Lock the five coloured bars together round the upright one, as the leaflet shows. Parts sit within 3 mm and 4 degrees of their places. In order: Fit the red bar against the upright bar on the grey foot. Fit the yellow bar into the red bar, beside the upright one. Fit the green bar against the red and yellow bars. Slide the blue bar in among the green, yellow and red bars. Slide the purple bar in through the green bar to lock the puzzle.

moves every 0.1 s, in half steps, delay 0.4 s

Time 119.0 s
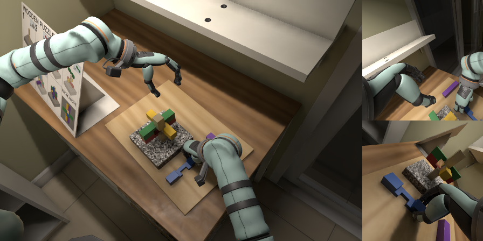C557 R496685334500600500433500574020t513522604i518555605m503555605e528643247 L482623356531591472419510443046t512490605i517431605m503432605e379610350

R500470498 L503484493492482499500
Rm501494498
L500496498500500500500
hold
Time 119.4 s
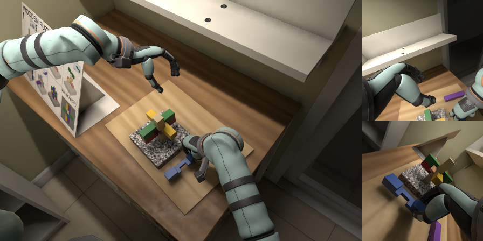C557 R496677334500600500433500574019t513523604i517555605m503555605e531641248 L483616354542587474444502417046t512490605i517431605m503432605e380602351

hold
hold
hold
R502488502499510508500
R505476503497520521500
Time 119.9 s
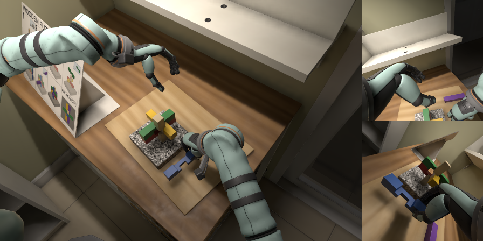C557 R496675334500600500433500574019t513523604i518554605m504554605e531639249 L484615354543587474448500414046t512490605i517431605m503432605e381600351

R507470505498528529500
R507466507499534533500
R507462507497536537500
R507462507497536537500
R507464505497534537500
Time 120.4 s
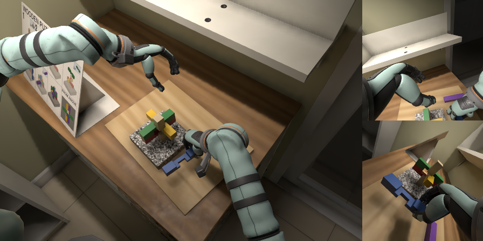C557 R497672335490599499441494581019t513523604i518554605m504554605e532639248 L483615354543586474448500414046t512490605i517431605m503432605e381600351

R507464505499534536500
R507464505499536536500
R507464505497536537500
R507466505497536537500
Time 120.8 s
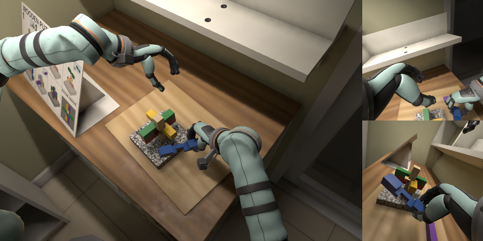C557 R497664338463593504469484594019t513523604i518554605m504554605e534641245 L484615354543586474448500414046t512490605i517431605m503432605e381600351

R505466505499536535500
R505466503497536535500
R505464503497536537500
R503466506499536536500
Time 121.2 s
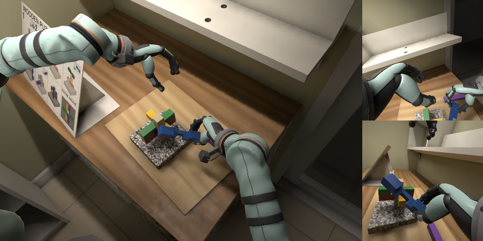C557 R498656340441579516501481598019t513523604i518554605m504554605e534644240 L484615354543586474448500414046t512490605i517431605m503432605e381600351

R503466506499534535500
R501470504498528531500
R502478502499522522500
R500486498500512512500
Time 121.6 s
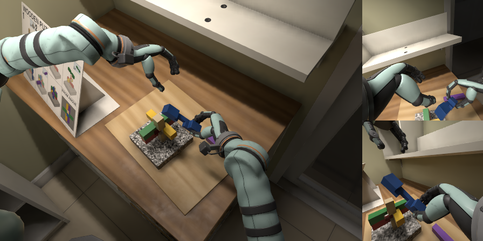C557 R499648342428561533532488594019t513523604i518554605m504554605e533648237 L484615354543587474448500414046t512490605i517431605m503432605e381600351

hold
hold
hold
hold
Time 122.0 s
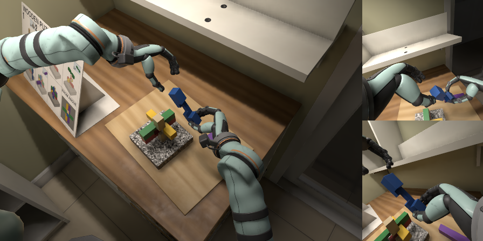C557 R499643344425547547552497586019t513523604i518554605m504554605e529653236 L484615354543587474448500414046t512490605i517431605m503432605e381600351

L506512489502500500500
L514528482t500497499i500503500m500502500
L514528482502500502500t500495499i500505500m500505500
L512524486t500499500i500502500m500502500
L510520488t500495500i500503500m500501500
L509516491t500499500m500502500
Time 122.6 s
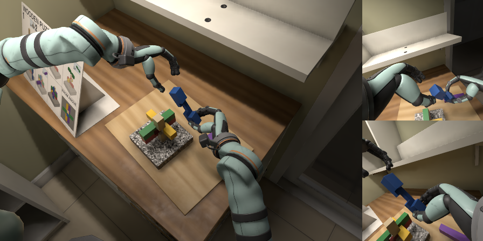C557 R499643344425546547552498585019t513523604i518554605m504554605e528654236 L484616353543587475448501414046t512490605i517431605m503432605e382601352

L505508493t500496500i500503500m500501500
Lt501490499i500507500m500504500
Lt500499500i500501500m501500500
Lt500494500i500504500m500503500
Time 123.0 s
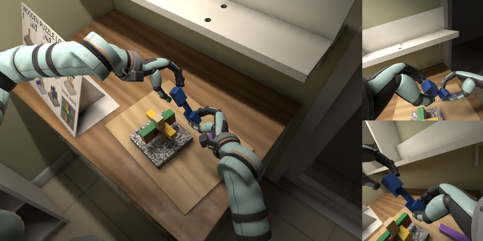C557 R499643344425546547552498585019t513523604i518554605m504554605e528654236 L487623351542587475448501414039t513487604i517435605m503435605e384604352

Lt500499500i500503500m500504500
Lt500497500i500504500
Lt500497500i500504500m500504500
Li500504500m500504500
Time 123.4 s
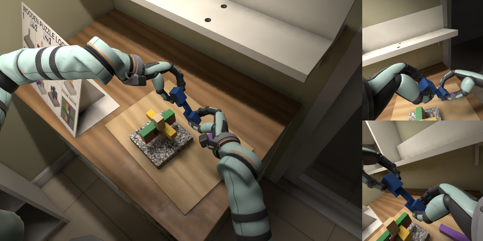C557 R499643344425546547552498585019t513523604i518554605m504554605e528654236 L488624350542587475448501414028t513480604i517440605m503438605e385605352

Lt500497500i500502500m500504500
Lt500502500i500499500m500504500
Lt499500500i500501500m500499500
Lt500494499i500505499m500501500
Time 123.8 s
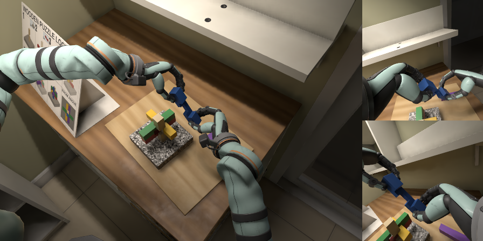C557 R499643344425546547552498585019t513523604i518554605m504555605e528654236 L488624350542587475448501414023t513478604i517443605m503441605e385605352

Lt501486497i500509498m500502499
Lt502483495i500511497m500505498
hold
Li499512496m500506498
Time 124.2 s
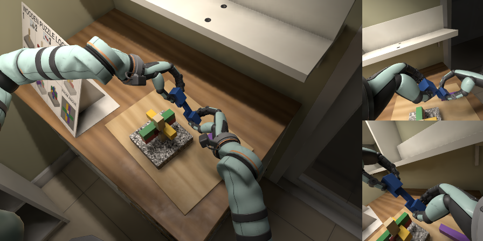C557 R499643344425546547552498585019t513523604i518554605m504555605e528654236 L488624350542587475448501414022t513479604i517444605m503444605e385605352

hold
hold
Rt501508498i500496499m500497499
Rt501500500i500499500m500499500
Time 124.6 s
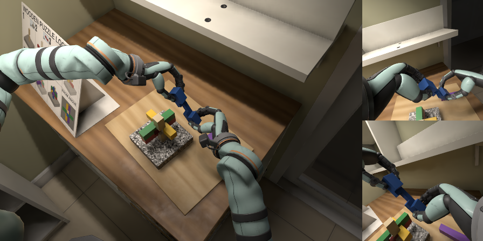C557 R499643344425546547552498585019t513523604i518554605m504555605e528654236 L488624350542587475448501414019t513476604i518445605m503444605e385605352

Rt500499500i500501500m500501500
Rt500499500i500502500m500502500
Rt500499500i500502500m500503500
Rt500498500i500503500m500503500
Rt500496500i500503500m500504500
Ri500502500
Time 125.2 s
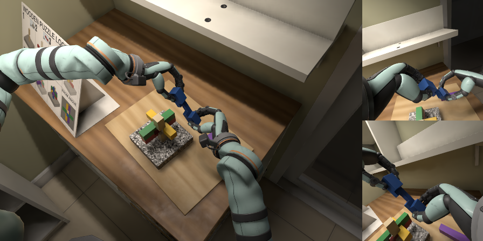C557 R499643344425546547552498585022t513521604i518556605m504556606e528654236 L488624350542587475448501414019t513476604i517445605m503445605e385605352

Rt500498500i500502500m500503500
Ri500502500 Lt500485496i500511497
hold
hold
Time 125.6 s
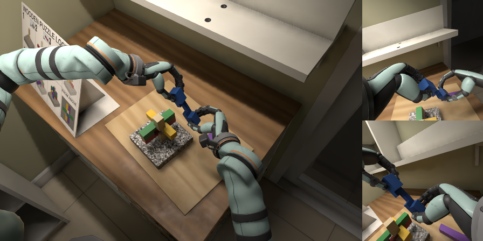C557 R499643344425546547552498585028t513519604i518559605m504559606e528654236 L488624350542587475448501414019t513476604i517445605m503445605e385605352

hold
R518486487t500497500i500503500m500502499
R534476473
R540482454t500493500i500507500m500507500e523500466
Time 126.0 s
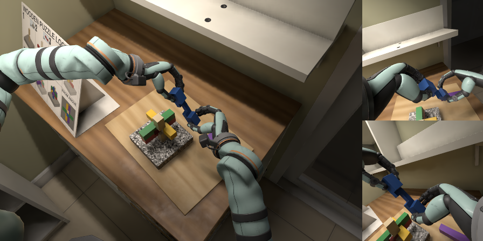C557 R499643344425546547552498585031t513518604i518561605m504562606e528654236 L488624350542587475448501414019t512477604i517446605m503445605e385605352

R538494440 L495494497
R529510425 L474484502505504507500t502484495
R521524412 L449474508512510514500
R515530409500500500500 L427470511517518522500
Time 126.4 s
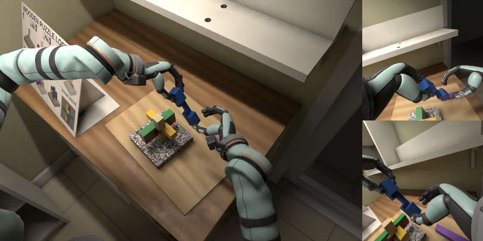C557 R504640340425547547552498585035t513515604i518563605m504563605e531653234 L488624350542587475448501414019t512477604i517446605m503445605e385605352

R515530411 L413474515520522527500
R513526423 L410496523520522527500
R510520442 L415524527520520525500
R505512467 L434558522515516522500
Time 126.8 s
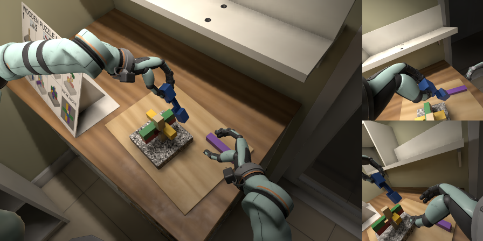C557 R511644323425546548553497585045t513511604i518568605m504569605e535656218 L479621352534591479444502417019t512477604i517446605m503445605e380601351

L459584510513512518500e474526490
L476596501510510515500
L486594498508508511500
L499578494507506507500
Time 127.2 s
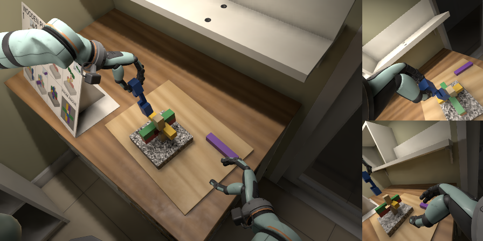C557 R513649308425546548553497585045t513510604i518568605m504569605e536659200 L460624357514599490431502428019t512477604i517446605m503445605e365593346

L511558492505502505500
L523540493503500504500
L529524494
L520510495
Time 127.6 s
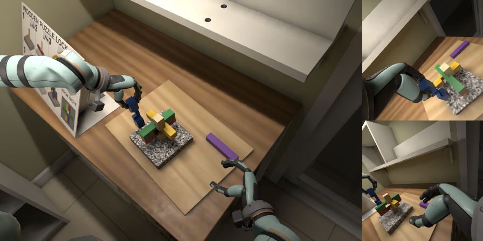C557 R513649308425546547552498585045t513510604i518568605m504569605e536659199 L455645359503600496426500433019t512477604i517446605m503445605e361600344

hold
L499496496
hold
hold
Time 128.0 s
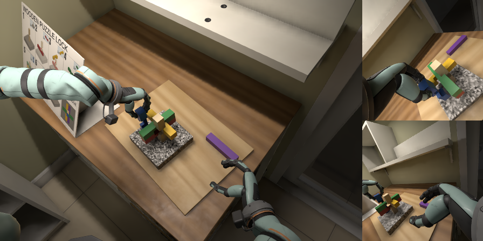C557 R513649308425547547552498585045t513510604i518568605m504569605e536659199 L460654358501600498425499434019t512477604i517446605m503445605e367609346

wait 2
L508498499500496500500
L516500498502492502500
L514502496502494502500
L506504497t503484495m501504499
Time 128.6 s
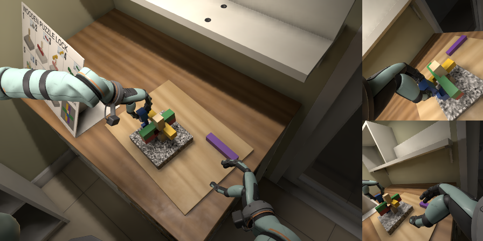C557 R513649308425547547552498585045t513510604i518568605m504569605e536659199 L460654357501600498425499433019t512477604i517446605m503445605e367609346

hold
hold
hold
hold
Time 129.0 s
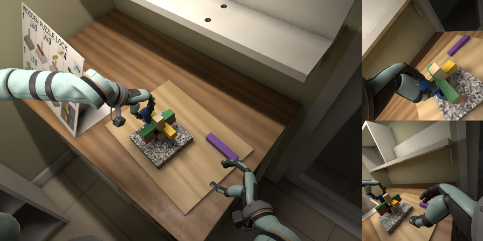C557 R513649308425546547552498585045t513510604i518568605m504569605e536659199 L463655357500600498428499431019t512477604i517446605m503445605e371611347

hold
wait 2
Lt501492498i500506498m500502499
Lt499500500i500501500m500501500
Lt500501500i500499500m500499500
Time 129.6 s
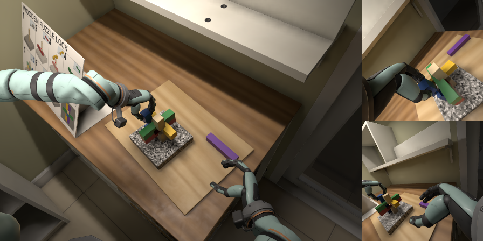C557 R513649308425546547552498585045t513510604i518568605m504569605e536659199 L463655357500600498428499431019t513476604i517445605m504445605e371612347

Lt500501500i500498500m500498500
Lt500501500i500498500m500497500
Lt500502500i500497500m500497500
Lt500505500i500495500m500496500
Lt500504500i500496500
hold
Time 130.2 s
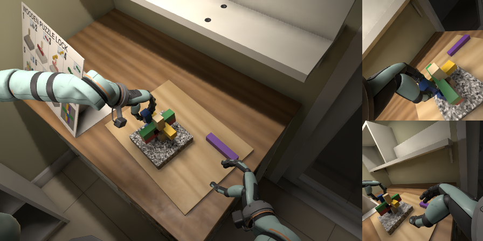C557 R513649308425546547552498585045t513510604i518568605m504569605e536659199 L463655357500600498428499431023t513479605i518443605m504443605e371612347

hold
L500488498t500504500i500496500m500496500
L500472498500498498500t500510500i500490500m500490500
L497470505497494492500t500515500i500485500m500485500
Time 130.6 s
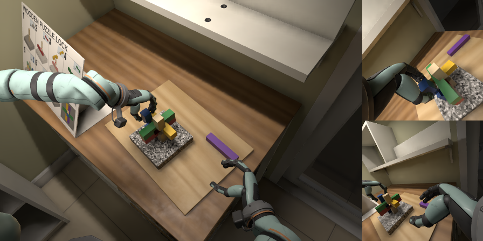C557 R513649308425546547552498585045t513510604i518568605m504569605e536659199 L463655357500600498428499431031t513482604i518439606m504439605e371612347

L494484513492488485500t500516500i500484500m500484500
L491502522484482474500
L490514530479476465500
L489522534478472461500
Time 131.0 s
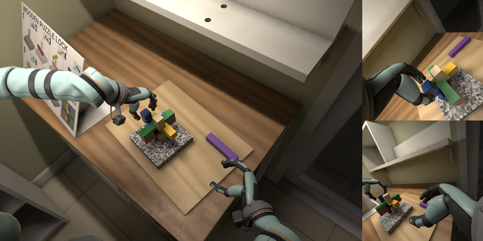C557 R513649308425546547552498585045t513510604i518568605m504569605e536659199 L463652358502600498429500430043t512488605i518433606m504433605e371610348

L489526532478472461500
L489526532476472461500
L489526532476472461500
L492530527480474462500
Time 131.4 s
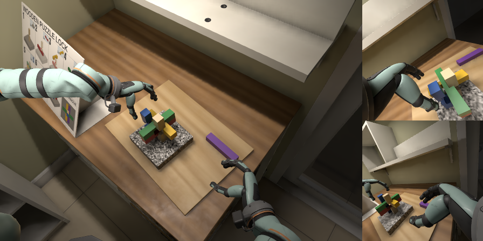C557 R513649308425546547552498585045t513510604i518568605m504569605e536659199 L462653363524596487441504419069t512502605i518419606m504420605e364610344

L495536521483478470500
L498540512489484479500
L500542502494492489500
L503542495
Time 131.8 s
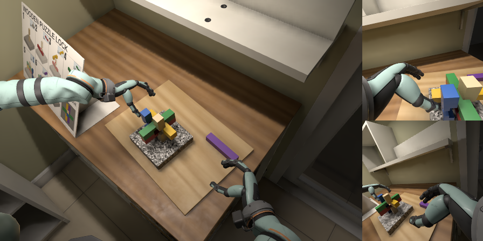C557 R513649308425546547552498585045t513510604i518568605m504569605e536659199 L460659370555581479461503408070t512502605i518419606m504419605e356617339

L505540493500498500500
L505528493
L501512494
L499500496
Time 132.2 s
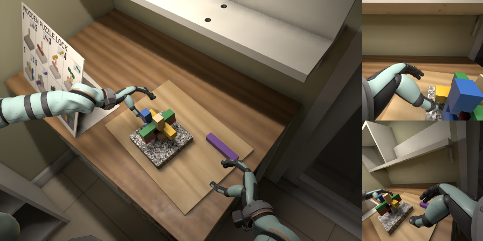C557 R513649308425547547552498585045t513510604i518568605m504569605e536659199 L460669373567571479470500405070t512502605i518419606m504419605e355628334

hold
hold
hold
L505496493
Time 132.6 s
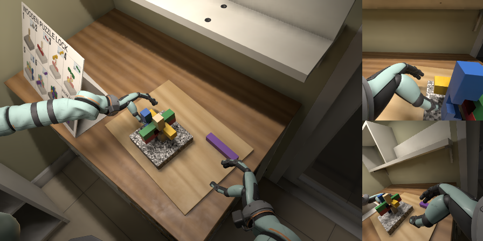C557 R513649308425547547552498585045t513510604i518568605m504569605e536659199 L461674372568571479471500404070t512502605i518419606m504419605e356634332

L511496490
L511496490
L508498489
L510496486
L510496488
